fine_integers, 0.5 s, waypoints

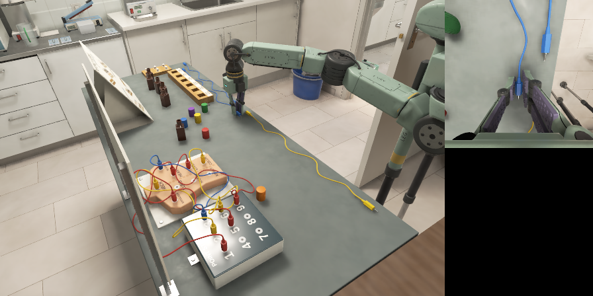R 510 -612 18, 0 0 -100, -100 1 0, 13. Base. Camera 1032 283 611, -35 -71 -60, -87 49 -7
50958,-61184,1765,22037,-22360,-15,1323,0,0,0

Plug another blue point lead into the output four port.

52044,-58628,7872,22862,-20875,759,1108,-1,-20,-2
